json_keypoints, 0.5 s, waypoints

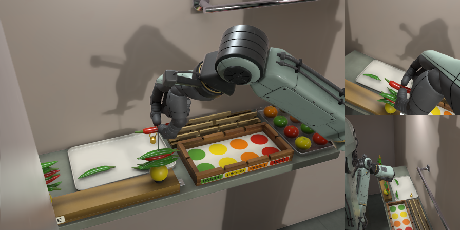R 487 155 863, 21 22 -95, 79 -61 3, 0, tips 22 43 129, 24 70 131, 8 54 76, -13 51 67. Camera 167 623 1296, 43 -70 -57, -85 -53 1
{"arm": {"points": [462.4, 128.5, 977.1, 479.2, 161.5, 862.5, 495.1, 149.1, 863.1], "thumb": [22.3, 42.6, 128.6], "index": [24.5, 69.6, 130.9], "middle": [8.0, 54.2, 76.1], "ring": [-13.4, 51.3, 66.9]}}

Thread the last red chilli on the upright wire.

{"arm": {"points": [460.6, 126.9, 946.4, 478.8, 161.2, 832.4, 494.7, 149.0, 833.1], "thumb": [22.6, 48.0, 126.4], "index": [25.5, 64.0, 127.5], "middle": [8.1, 53.5, 76.6]}}
